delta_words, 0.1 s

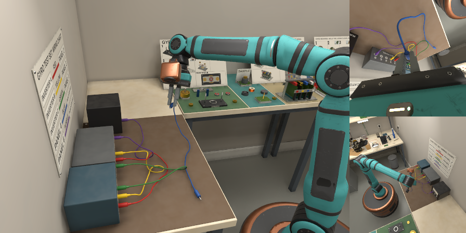R 10 475 898, -13 87 -48, 96 -1 -29, 12. Base. Camera 663, 2 51 86, 100 -4 0

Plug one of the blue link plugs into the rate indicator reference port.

R left 59 down 28 away 56 cw 21 tipleft 1 close 12 B500500500
